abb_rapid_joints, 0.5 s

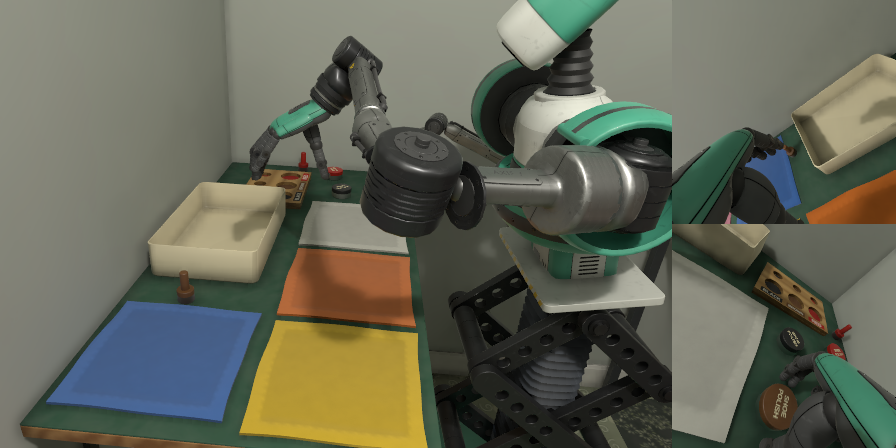R joints -35 20 56 135 50 -74 -1, 273 -484 33, -1 0 -100, 95 -30 -1, 71, tips 15 4 124, 24 90 125, 6 90 125, -10 40 66, -22 39 60. L joints 102 22 -77 106 60 -98 78, 496 -25 244, 0 0 -100, -100 0 0, 96, tips 15 12 123, 21 -106 124, 4 -106 125, -13 -107 122, -28 -104 102. Torso joints 221. Base. Camera 409 823 557, 0 -90 -44, -100 -3 4
T_ROB_R: MoveAbsJ [-35.2,19.7,55.7,135.3,50.1,-73.9,-1.4], vmax, fine, tool0;
T_ROB_R: g_MoveTo 71.3;
T_ROB_R: Set_thumb [15.0,3.7,124.5];
T_ROB_R: Set_index [23.7,90.3,125.5];
T_ROB_R: Set_middle [6.3,89.8,125.3];
T_ROB_R: Set_ring [-10.3,40.1,66.1];
T_ROB_R: Set_little [-21.6,39.1,60.0];
T_ROB_L: MoveAbsJ [102.3,22.1,-76.7,105.7,60.1,-97.5,78.0], vmax, fine, tool0;
T_ROB_L: g_MoveTo 96.0;
T_ROB_L: Set_thumb [15.1,12.0,123.1];
T_ROB_L: Set_index [21.1,-105.7,124.2];
T_ROB_L: Set_middle [4.0,-106.3,125.3];
T_ROB_L: Set_ring [-12.5,-106.8,121.6];
T_ROB_L: Set_little [-28.1,-104.4,102.2];
Set_torso [220.6];
Set_base [0.0,0.0,0.0];

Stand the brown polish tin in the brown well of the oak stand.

T_ROB_R: MoveAbsJ [-35.2,19.7,55.6,135.3,50.1,-73.8,-1.5], vmax, fine, tool0;
T_ROB_R: g_MoveTo 48.7;
T_ROB_R: Set_thumb [15.1,16.2,124.5];
T_ROB_R: Set_index [23.7,77.5,125.5];
T_ROB_R: Set_middle [6.3,77.6,125.3];
T_ROB_R: Set_ring [-9.5,40.0,65.9];
T_ROB_R: Set_little [-21.3,39.1,60.2];
